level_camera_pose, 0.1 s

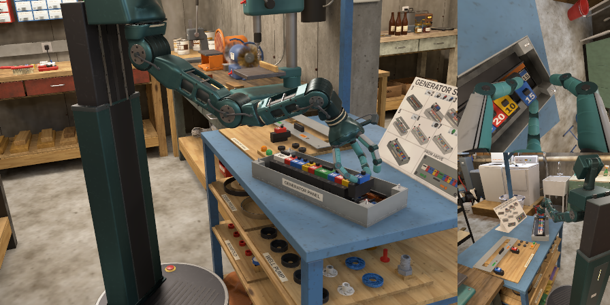R 331 470 1095, 35 81 -47, -46 -29 -84, 51, tips 0 -30 152, 35 20 153, -27 16 153. Base. Camera 576, -2 34 94, 100 6 0
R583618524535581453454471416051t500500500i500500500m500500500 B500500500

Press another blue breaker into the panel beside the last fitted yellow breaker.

R583617524535581453454471416036t500511496i500499500m514492494
